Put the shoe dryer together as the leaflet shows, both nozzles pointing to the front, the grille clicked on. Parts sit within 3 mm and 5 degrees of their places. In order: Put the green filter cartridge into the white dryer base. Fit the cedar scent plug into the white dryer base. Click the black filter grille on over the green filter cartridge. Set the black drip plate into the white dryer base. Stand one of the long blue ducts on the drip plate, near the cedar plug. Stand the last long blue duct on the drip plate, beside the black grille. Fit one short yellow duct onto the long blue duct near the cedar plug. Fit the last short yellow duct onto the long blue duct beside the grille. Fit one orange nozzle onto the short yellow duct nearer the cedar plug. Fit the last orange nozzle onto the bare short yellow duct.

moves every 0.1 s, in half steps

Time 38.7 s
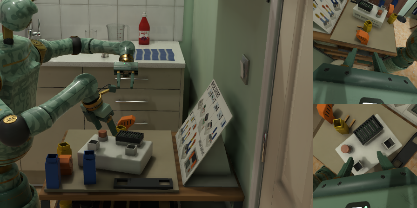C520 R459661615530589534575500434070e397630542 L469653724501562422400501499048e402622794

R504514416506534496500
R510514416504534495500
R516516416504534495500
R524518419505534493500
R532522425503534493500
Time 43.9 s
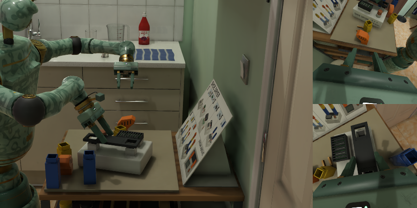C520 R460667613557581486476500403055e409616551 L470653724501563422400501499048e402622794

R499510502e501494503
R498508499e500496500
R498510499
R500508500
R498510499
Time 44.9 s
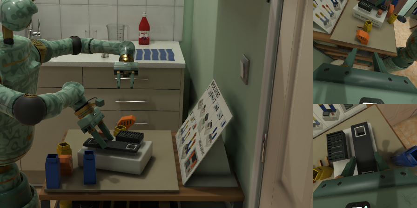C520 R460672613558580486476500403055e410616551 L470653724501563422400501499048e402622794

R498512499e503492503
R499514502e504494501
R498514499e503496503
R498512499e501496503
R498508499e501498503
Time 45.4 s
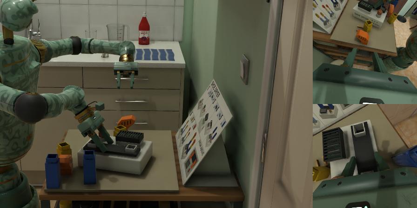C520 R460676613558580486476500403055e410614552 L470653724501563422400501499048e402622794

R498506499e501498503
R498504499499500502517
hold
hold
hold
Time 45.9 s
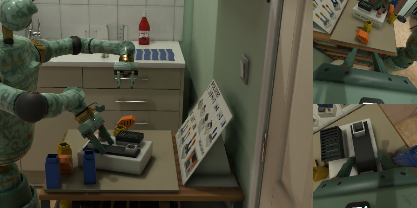C520 R460677613557581485476500403072e411614553 L470653724501563422400501499048e402622794

R497496501
R492480504
R486460503501498498500e495466496
R481454499501486498500e480456484
R477458493501474498495e462466464
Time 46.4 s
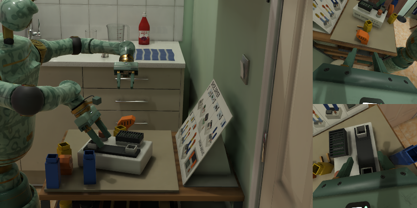C520 R457669613559580490483500401072e409608551 L470653724501562422400501499048e402622794

R475468482501468498500
R475478476498466499500
R476482472499464497500
R474484471501464498500
R473486471501464498500
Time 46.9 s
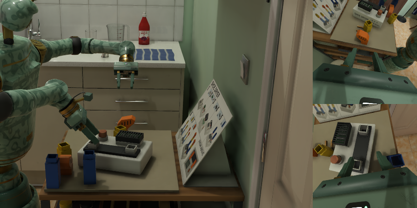C520 R450663606561579510516500401067e391608537 L469653724501562422400501499048e402623794

R473488471501462498500
R473490469501462498500
R473490469501464498500
R473490469501464498500
R473490469503464499500
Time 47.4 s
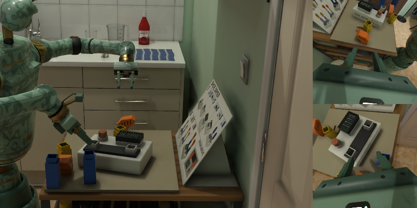C520 R443660598555577531548501413067e367612527 L469653724501562422400501499048e402623794

R473492469503464499500
R472492466501462498500
R472492466501462498500
R471492468501462498500
R470494467503462499500
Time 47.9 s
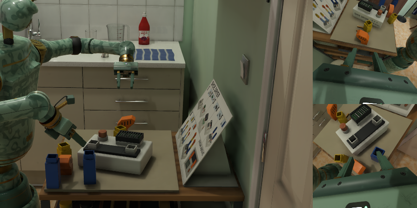C520 R436658589543575550575501434067e350616526 L469653724501562422400501499048e402623794

R470494467503462499500
R470494467503462499500
R470494467501462498500
R468496467501462498500
R468496467503462499500
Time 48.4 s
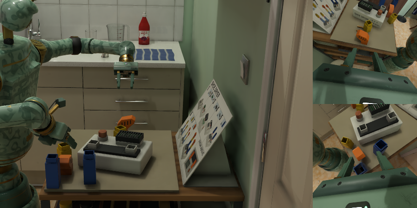C520 R427657580525573563593500463067e344617526 L469653724501562422400501499048e402623794

R468498467502462501500
R468500465502462501500
R468504467502464501500
R468510471500464500500
R475524486500470500500
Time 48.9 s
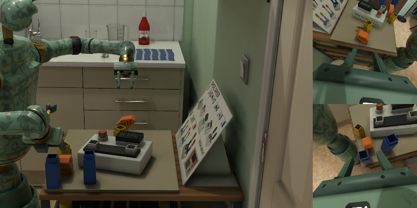C520 R419658571503572570600500496067e345617526 L469653724501563422400501499048e402623794

R485536501500480500500
R492538510500490500500
R498532512
R499520508
hold
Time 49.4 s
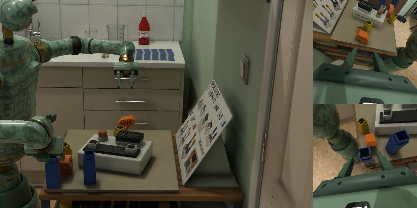C520 R418666573498571570600500503067e347617526 L469653724501563422400501499048e402623794

hold
hold
R498512506
R498526512
R498534516
R499538519
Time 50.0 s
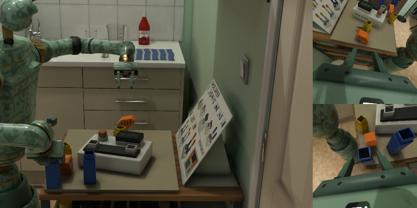C520 R417671575498572570600500502067e348617526 L469653724501563422400501499048e402623794

R499538519
R498534516
R498528512
R498524510
R499518508
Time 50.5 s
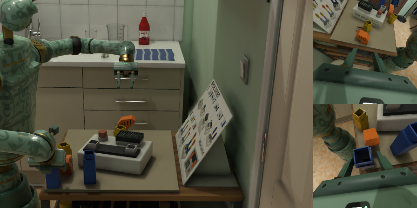C520 R417680580498571570600500502067e351618526 L469653724501563422400501499048e402623794

R500514506
hold
hold
R500500500500500500460
R500500500500500500460
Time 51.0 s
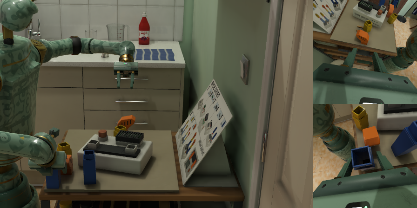C520 R417682581498571570600500502063e352619526 L469653724501563422400501499048e402623794

R498500499500500500460
R498498499500500500490
R500498500500500500490
R500490500500500500490
R500480500
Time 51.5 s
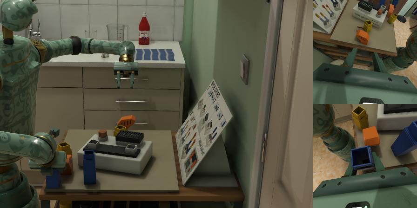C520 R417681580498571570600500502041e352618526 L470653724501563422400501499048e402623794

R497470501
R497466501
R499478502
R500492500
hold
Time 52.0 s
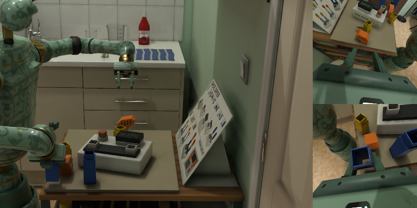C520 R417675581498572570600500502041e350618526 L469653724501563422400501499048e402623794

hold
R500478500500502500500
R499454502500506500500
R505432510500508500500
R513420522500510500500
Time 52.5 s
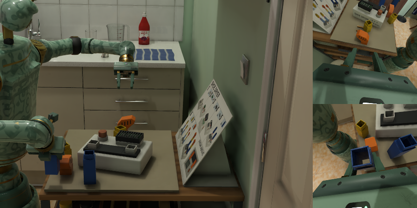C520 R418666581501572570600500499041e348617526 L469653724501563422400501499048e402623794

R534432547500512500500
R553452571502514501500
R561470583502514501500
R562478585501512498500e580480509
R563482590501512498500e586476515
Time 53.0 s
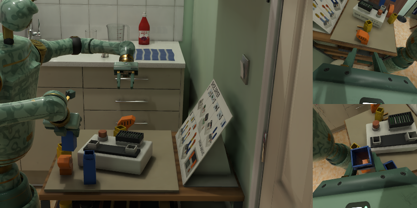C520 R431654599508572569599501487041e363614526 L470653724501563422400501499048e402622794

R563488588501514498500e588478522
R561496583501514498500
R553504571501512498500
R536516552503510499500
R521522529
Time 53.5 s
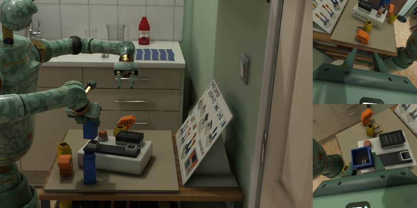C520 R446654619515572568597502477041e384610533 L470653724501563422400501499048e402622794

R508516512501504498500
hold
hold
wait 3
R498500499
hold
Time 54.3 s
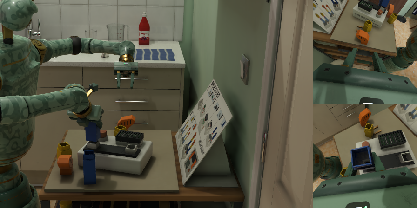C520 R447657620517571568597501475041e385611533 L470653724501563422400501499048e402622794

R500500500
hold
hold
R498504499
R498510499
R500512500
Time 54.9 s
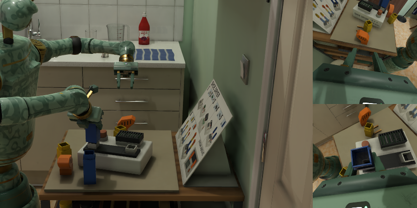C520 R447658620517571568597501475041e385611533 L469653724501563422400501499048e402622794

R500510500
R498508499
R498508499
R498510499
R500512500
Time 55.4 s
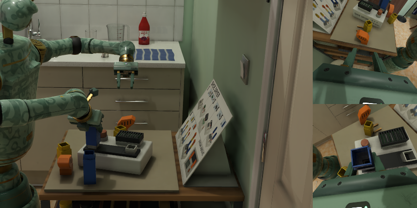C520 R447661620517571568597501475041e385613533 L470653724501563422400501499048e402622794

hold
hold
hold
hold
R498504499
R498510499
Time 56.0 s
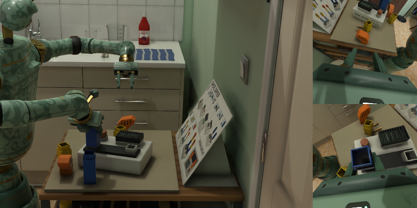C520 R447662620517571568597501475041e385613533 L470653724501563422400501499048e402622794

R498510499
R498506499
R498504499
R500504500500500500516
hold
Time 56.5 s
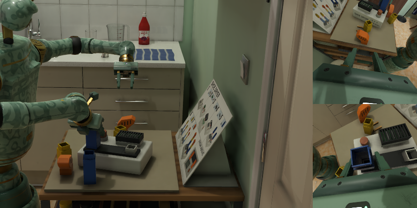C520 R447664620517571568597501475057e385614533 L469653724501563422400501499048e402622794

hold
hold
R498496499
R496482494
R495464485
R493450478
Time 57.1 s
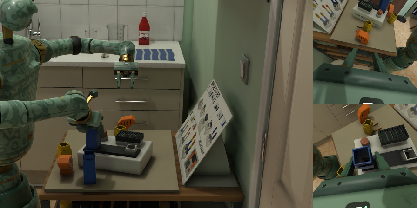C520 R446661619517571568597501475057e384613533 L470653724501562422400501499048e402622794

R493438474
R492432471e474476490
R493436467500498500500e477474493
R495448449502492501500e472490490
R498468431504484500510e474502490
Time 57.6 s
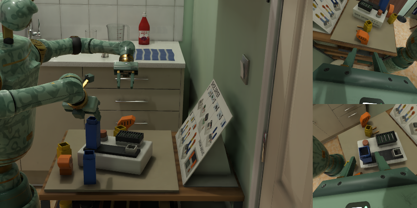C520 R445644609515571569597501477057e377608530 L469653724501562422400501499048e402623794

R505496419506478500500
R509518414507476498500
R509536414507476498500
R509544414506476500500
R508552422506476502500
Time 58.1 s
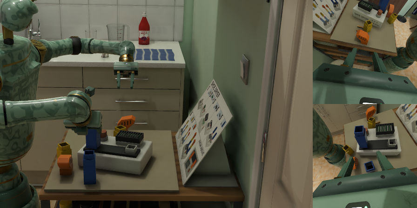C520 R447649586501566575600500498067e375612529 L469653724501563422400501499048e402623794

R507560434504478500500
R503562469503484499500
R498556499500490500500
R497546514
R497532514
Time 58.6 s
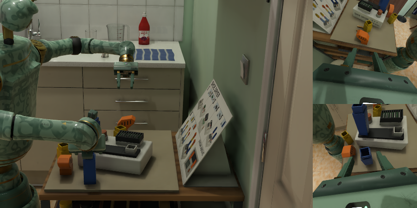C520 R448664579491564576599500511067e381616531 L470653724501563422400501499048e402623794

R499518508
hold
R499500502
Re502492501
hold
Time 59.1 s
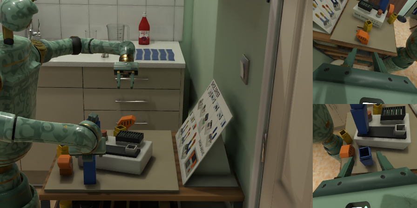C520 R447666580491564576599500511067e381616531 L470653724501563422400501499048e402623794

hold
R498512506
R497526514
R497536520
R497538520
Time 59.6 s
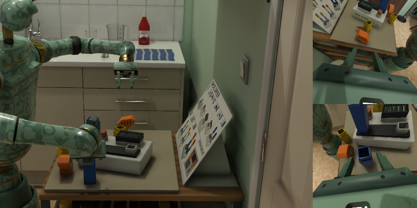C520 R447671583491564576599500511067e382618532 L469653724501563422400501499048e402623794

R497536520
R496534518
R497528514
R498524512
R498518510
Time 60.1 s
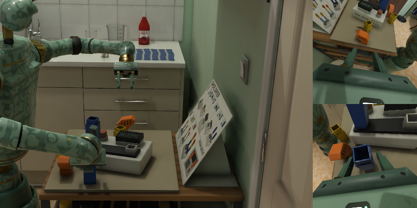C520 R447680587492564576599500511067e384621533 L469653724501563422400501499048e402623794

R497512507
R499506504
hold
hold
R500500500500500500460
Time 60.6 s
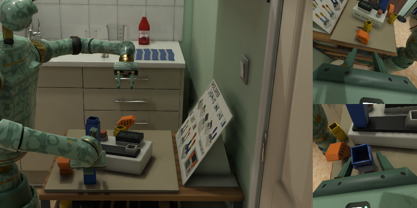C520 R447682588492564576599500511067e384622533 L470653724501563422400501499048e402623794

R500500500502500501460
R498498499502500501460
R498498499500500500460
hold
R500490500
R500480500
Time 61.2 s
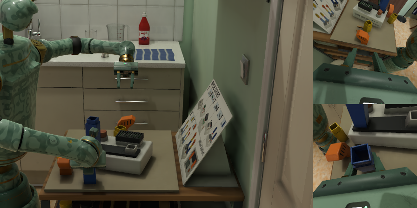C520 R447681588491564577599500511040e384622533 L470653724501563422400501499048e402623794

R497470501
R497466501
R500476500
hold
hold
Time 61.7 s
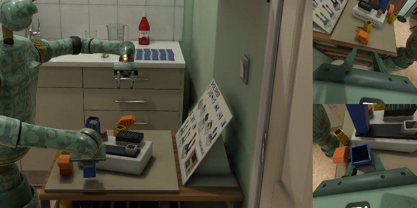C520 R447675588491564576599500511040e383620532 L470653724501563422400501499048e402623794

hold
R498482499500504500500
R500462500500506500500
R503438503500510500500
R510424508500514500500e481470493
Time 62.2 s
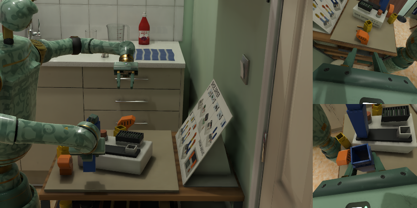C520 R447668588495564577600500506040e380618531 L469653724501563422400501499048e402623794

R534430523500516500500
R559446541500518500500
R575466551500518500500
R580474553500518500500
R580480555501518498500
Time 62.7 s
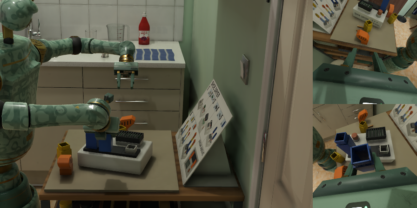C520 R463655599506564576600501491040e390613536 L470653724501563422400501499048e402622794

R580486555501518498500
R575496551501518498500
R563506543501516498500e545498534
R543516529501512498500
R525520514500508500500
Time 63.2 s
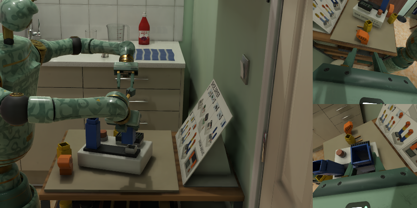C520 R481655611517564575597501477040e403613545 L470653724501563422400500499048e402623794

R509514505
hold
R498500499
hold
hold
R498506499
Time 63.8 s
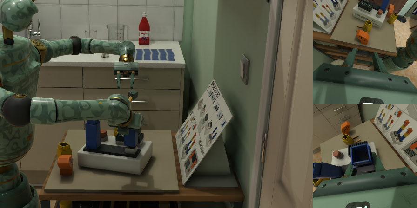C520 R482657611519564575597501475040e404614546 L470653724501563422400501499048e402623794

R498510499
R500510500
R500510500
R498510499
R498508499
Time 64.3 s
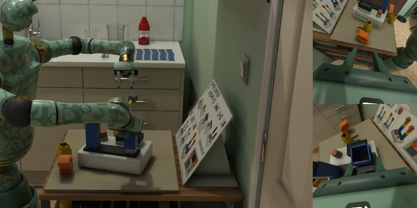C520 R482660611518564575597501475040e404615546 L470653724501563422400501499048e402623794

R498508499
R497512501
hold
hold
hold
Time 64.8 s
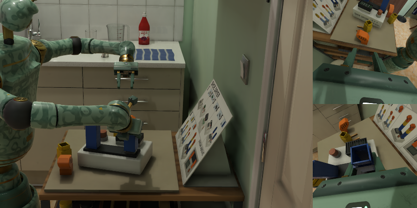C520 R482662611519564575597501475040e404616546 L470653724501563422400501499048e402623794

R498504499
R498508499
R498510499500500500500
R498506499
R498504499
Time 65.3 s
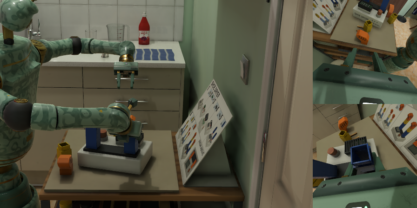C520 R482664611519564575597500475040e404618546 L470653724501563422400501499048e402623794

R498502499500500500517
hold
hold
hold
R498496499
R498484493
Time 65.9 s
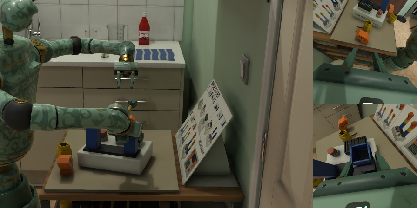C520 R482664611519564575597501475057e404618546 L470653724501563422400501499048e402623794

R495468485
R492450476
R490440469
R490434469
R489438466
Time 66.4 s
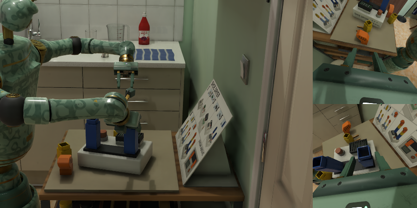C520 R480651604519564575597500475057e400612543 L469653724501562422400501499048e402623794

R473452458
R454472446
R439496441
R431518440e432506460
R427530443e429510463
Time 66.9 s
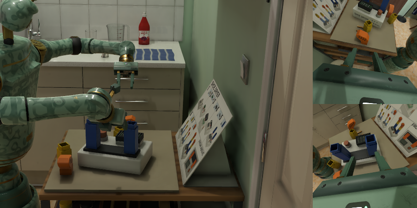C520 R468646590519564575597500475057e386610534 L469653724501562422400501499048e402623794

R428532447e426510468
R433532451e433514475
R441530457
R455526466
R470516478
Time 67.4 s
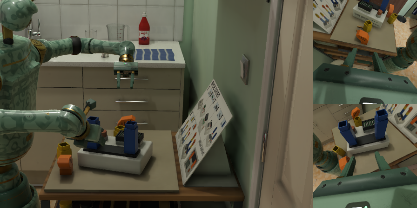C520 R451654578519564575597500475057e369614528 L469653724501562422400501499048e402622794

R485508490
R494502498
hold
hold
hold
B499500500
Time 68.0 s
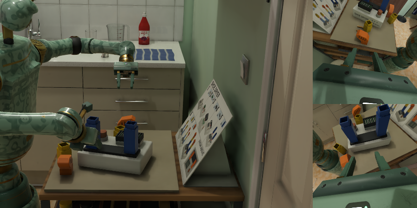C520 R449655577519564575597500475057e367614527 L469653724501563422400501499048e402622794

B491504503
B478509507
B467513510
B464514510
B471512508
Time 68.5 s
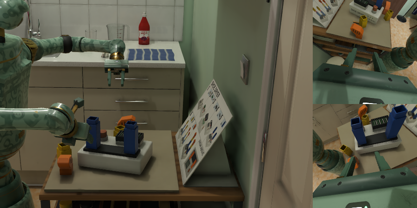C520 R440655587517564575597500478057e359614535 L456653734503562422400501497048e387622802

B485506504
hold
hold
hold
hold
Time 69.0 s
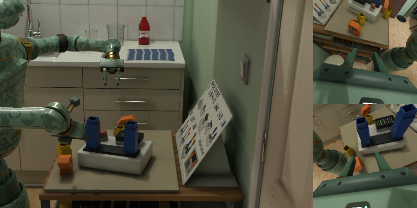C520 R438655589516564575598501478057e357614537 L453653736503563422400500496048e383622804

hold
hold
hold
hold
L501502479503494499519
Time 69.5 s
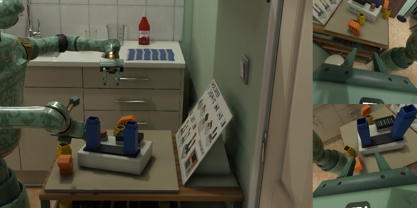C520 R437655589517564575598500478057e357614537 L453653737503563422400501496048e383622804

L506506455506488500500
L513508430510482502500
L517510415514476503500
L518512406514474503500
L519514403514472503500
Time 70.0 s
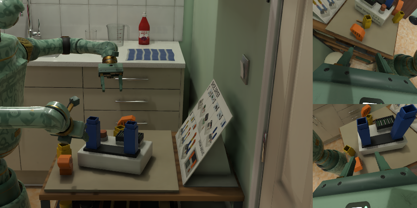C520 R437655589516564575598500478057e357614537 L456656718515570430402500479067e391625800

L517514402514472503500
L517514402514472503500
L517514402514472503500
L519516404515472506500
L519518404514472507500
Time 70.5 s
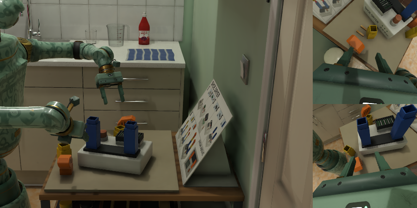C520 R437655589516564575598500478057e357614537 L461661691528579446411500454067e411626783

L519518404512472507500
L516522406512472507500e563488395
L516528410512474507500
L515536431511480506500
L512542456507486505500
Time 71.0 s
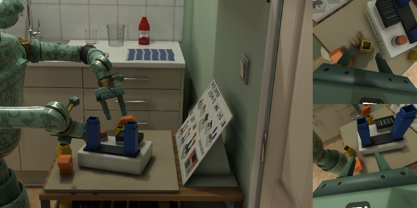C520 R437655589517564575598500478057e357614537 L466668667533587462424500435067e425625756

L510542478
L506534489500496500500
L503520497
L500506500
hold
